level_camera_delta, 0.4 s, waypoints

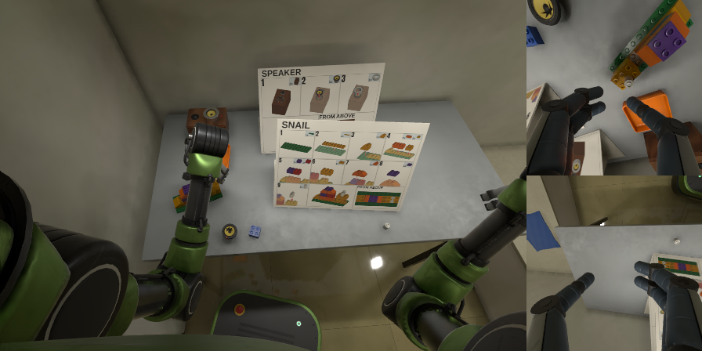R 572 547 262, 15 97 21, -98 18 -11, 56, tips 0 -37 146, 12 36 147, -12 36 146. L -154 691 419, 13 99 6, -84 8 53, 30, tips 0 26 145, 12 -23 147, -12 -19 146. Base. Head 12 59. Camera 1560, 0 86 51, 100 0 0

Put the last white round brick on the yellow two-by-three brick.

R500500500500500500501t500500500i500500500m500501500 L595480472513454452506t500501500i500497500m500493501 B500500500 E500500
